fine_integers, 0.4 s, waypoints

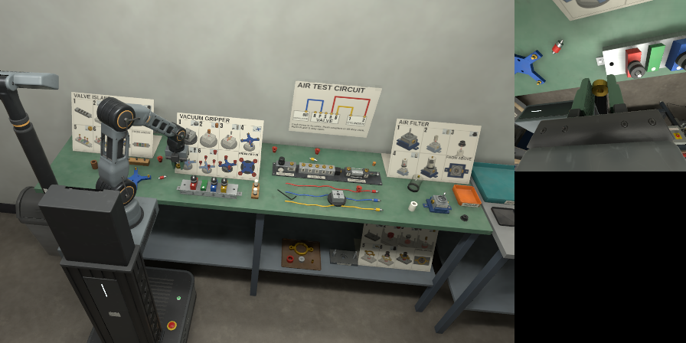R 342 -168 139, 1 1 -100, 0 -100 -1, 24. Base. Camera -922 -566 1323, 73 2 -68, 8 -100 5
34196,-16754,13868,-31293,79,-118,2403,0,0,0

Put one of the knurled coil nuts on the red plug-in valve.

32401,-23366,13718,-31378,78,-86,1504,4,0,4
